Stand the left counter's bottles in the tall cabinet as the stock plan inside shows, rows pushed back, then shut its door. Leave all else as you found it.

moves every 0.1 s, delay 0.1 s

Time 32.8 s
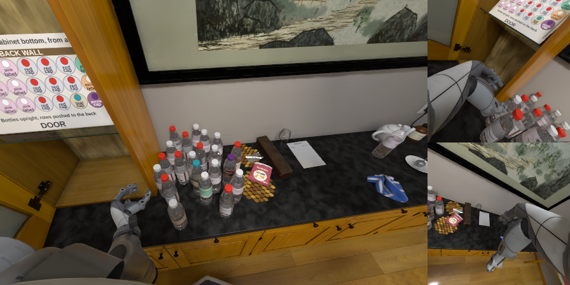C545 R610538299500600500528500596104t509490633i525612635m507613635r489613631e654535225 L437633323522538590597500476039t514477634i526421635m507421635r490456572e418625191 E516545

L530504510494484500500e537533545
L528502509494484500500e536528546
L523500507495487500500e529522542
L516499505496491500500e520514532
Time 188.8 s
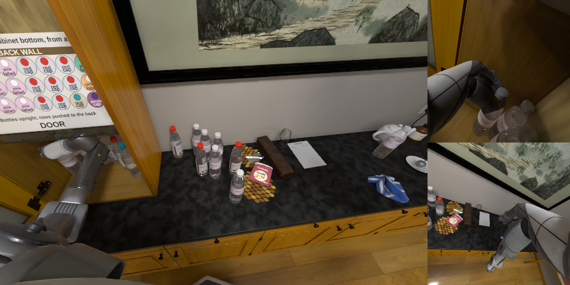C545 R610537299500600500528500596104t509490633i525612635m507613635r489613631e655534223 L315640383436551557567501574022t515469634i525429635m506432635r489454560e393621292 E516545

L497499504t498479493
L499500501t498479493
L501501499t499489497i500505499m500505498
L501501498500500499500t500499500i499500500m500501500
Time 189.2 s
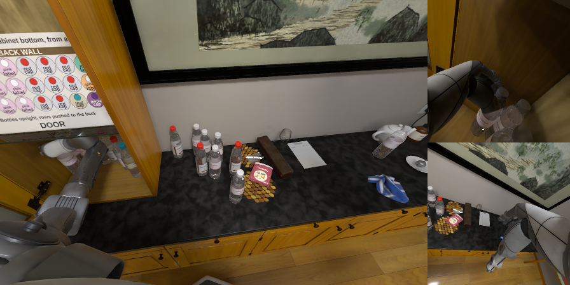C545 R610538299500600500528500596104t509490633i525612635m507613635r489613631e655534223 L312641386436550557567501574022t515469634i525429635m506432635r489454560e393619295 E516545

Lt500501500i500499500m500499500
L500501499
Lt500501500i500499500m500499500
Li500499500m500499500
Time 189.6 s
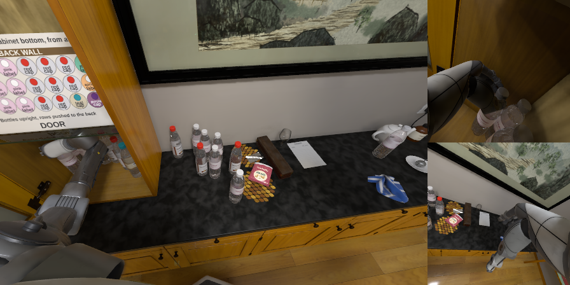C545 R610538299500600500528500596104t509490633i525612635m507613635r489613631e654535223 L312641386436551557567501574025t515471634i525427635m507431635r489454560e393619296 E516545

Lt499505500i500495500m500495500r500500501
Lt499506500i500493500m500490500r500502505
Lr501503507
Li500498500m500495500r501503507
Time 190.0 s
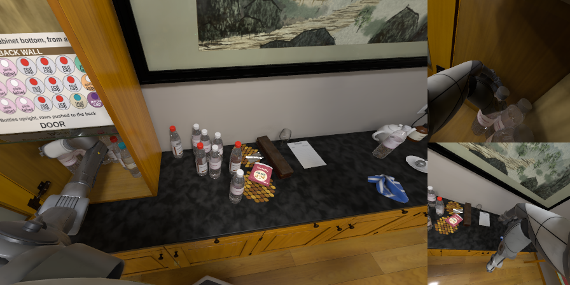C545 R610538299500600500528500596104t509490633i525612635m507613635r489613631e654535223 L312641386436551557567501574034t514475634i525423635m507426635r489454561e393619296 E516545

Lr500501506
Li500502500r500500504
Li500501500
Lr500500502
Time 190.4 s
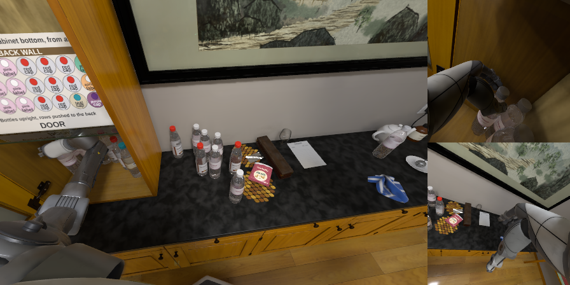C545 R610538299500600500528500596104t509490633i525612635m507613635r489613631e654535223 L312641386436551557567501574040t514477634i525421635m507421635r489457570e393619296 E516545

hold
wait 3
L502498499
hold
L501499498
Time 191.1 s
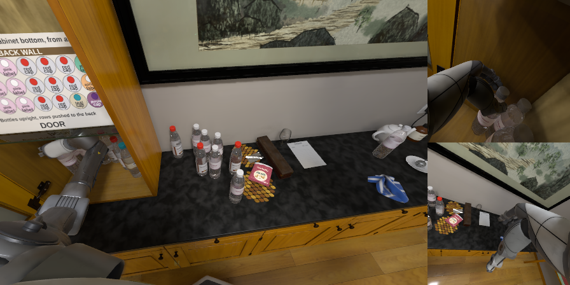C545 R610538299500600500528500596104t509490633i525612635m507613635r489613631e654534223 L313641386436551557567501574040t514477634i525421635m507421635r489457572e393619296 E516545

hold
hold
L509496492500501500500
L520494485500502500500
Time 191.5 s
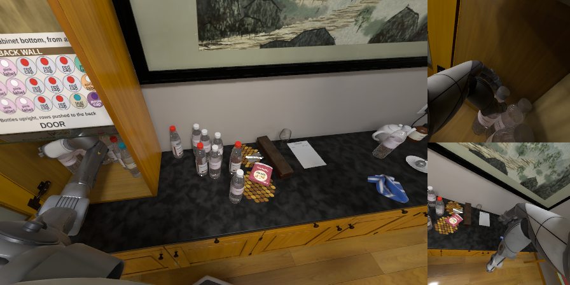C545 R610538299500600500528500596104t509490633i525612635m507613635r489613631e654534223 L313641385436551557567501574040t514477634i525421635m507421635r489457572e393619295 E516545

L531493479500504500500
L540493476500507500500e506522462
L546495474500509500500e507521459
L548497475500509500500e509519460
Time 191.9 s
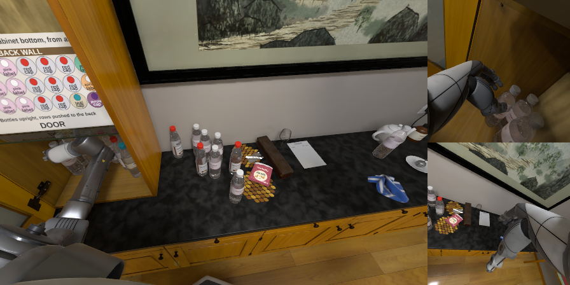C545 R610538299500600500528500596104t509490633i525612635m507613635r489613631e654535223 L328639377441552562573501568040t514477634i525421635m507421635r489457572e395628283 E516545

L548498476500510500500e511518462
L548499477500510500500e512516464
L549499477500510500500e512513466
L549498478500510500500e513511468
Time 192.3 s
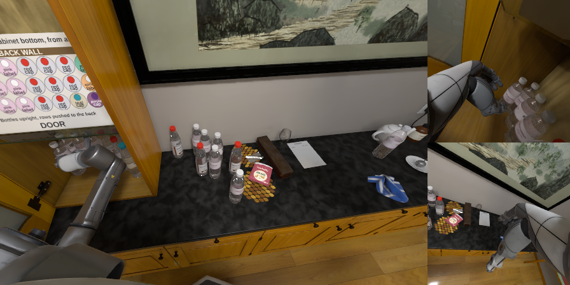C545 R610538299500600500528500596104t509490633i525612635m507613635r489613631e654535223 L349638367451552570582500557040t514477634i525421635m507421635r489457572e399635266 E516545

L549498478500509500500e514509471
L549499479500508500500e515508474
L550499480500508500500e515508476
L550498481499509499500e516507478
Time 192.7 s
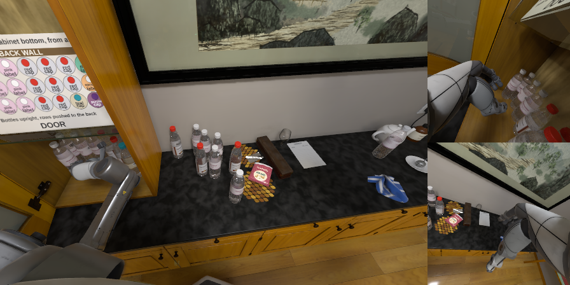C545 R610538299500600500528500596104t509490633i525612635m507613635r489613631e654535224 L371638359460552576589501546040t514477634i525421635m507421635r489457572e405640253 E516545

L550498481499509499500e517506480
L550498482500508500500e517505481
L550499482500508500500e517505483
L551499483500508499500e518505485
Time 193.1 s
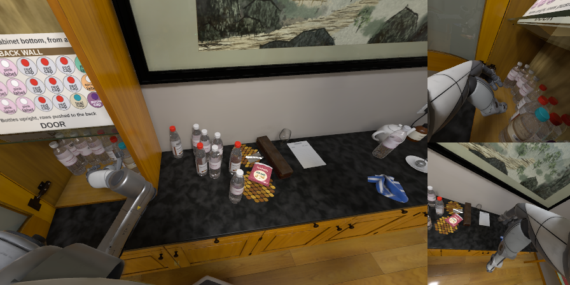C545 R610538299500600500528500596104t509490633i525612635m507613635r489613631e654535224 L393637351470553579594501535040t514477634i525421635m507421635r489457572e412642243 E516545

L551498485500508499500e519505488
L551498488500508500500e519504492
L551499493500508500500e521504497
L551499498500508499500e522505503
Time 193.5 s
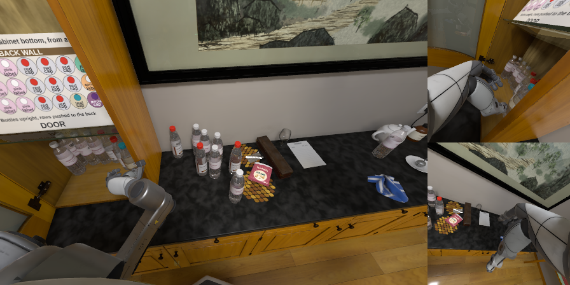C545 R610538299500600500528500596104t509490633i525612635m507613635r489613631e654535224 L415636345479553582597501525040t514477634i525421635m507421635r489457572e420644238 E516545

L551498504500508499500e523506511
L550498509500508500500e524506517
L549498516500508500500e524505522
L548498520500508499500e524503526
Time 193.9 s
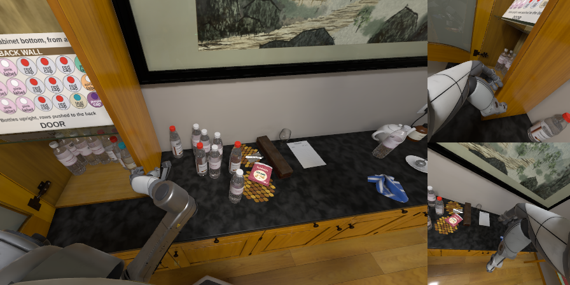C545 R610538299500600500528500596104t509490633i525612635m507613635r489613631e654535224 L438636348488554584599501514040t514477634i525421635m507421635r489457572e430647241 E516545

L547498523500508499500e524502528
L546498526500509500500e523501529
L545498527499509500500e523500530
L544498527499509499500e522498530
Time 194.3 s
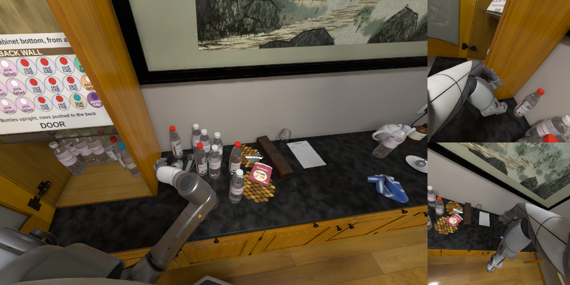C545 R610538299500600500528500596104t509490633i525612635m507613635r489613631e654535224 L459635359498554584600501502040t514477634i525421635m507421635r489457572e440648253 E516545

L543498527500508499500e522497529
L541498526500508499500e521495528
L535498522500507499500
L525498517500506500500
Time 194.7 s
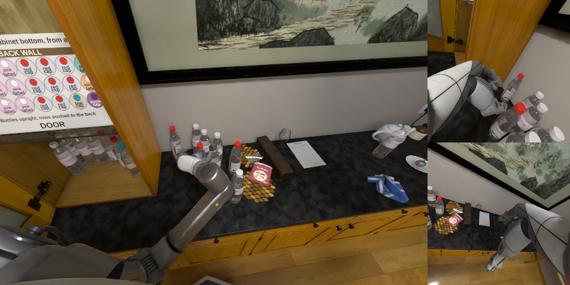C545 R610538299500600500528500596104t509490633i525612635m507613635r489613631e654535224 L478635370507554584600500491040t514477634i525421635m507421635r489457572e450647265 E516545

L513498509
hold
hold
hold
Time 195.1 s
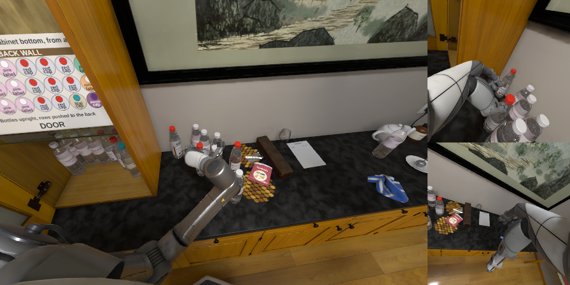C545 R610538299500600500528500596104t509490633i525612635m507613635r489613631e654534223 L483634374510554583599500488040t514477634i525421635m507421635r489457572e453645269 E516545

hold
hold
L498500500
L497501500
hold
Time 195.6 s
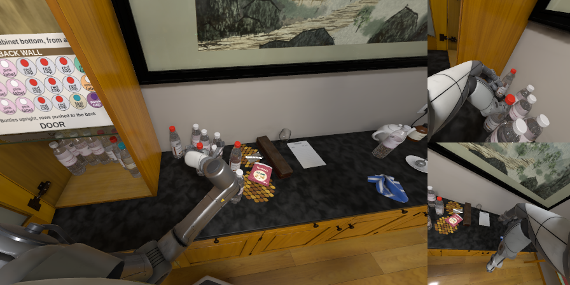C545 R610538299500600500528500596104t509490633i525612635m507613635r489613631e654535223 L483634374510554583599500487040t514477634i525421635m507421635r489457572e453645269 E516545

hold
hold
L499499499
L499503505
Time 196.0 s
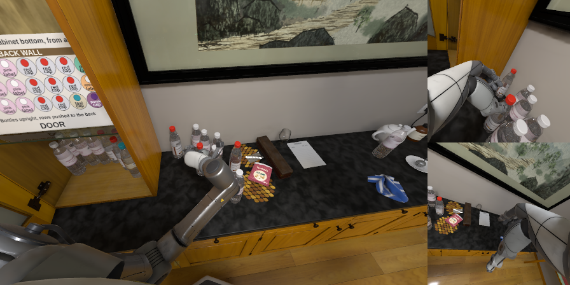C545 R610538299500600500528500596104t509490633i525612635m507613635r489613631e654535224 L483635374510554583599500487040t514477634i525421635m507421635r489457572e453645269 E516545

L499510515
L498517523
L498520527
L499518524t500498500i500502500m500502500e498496517
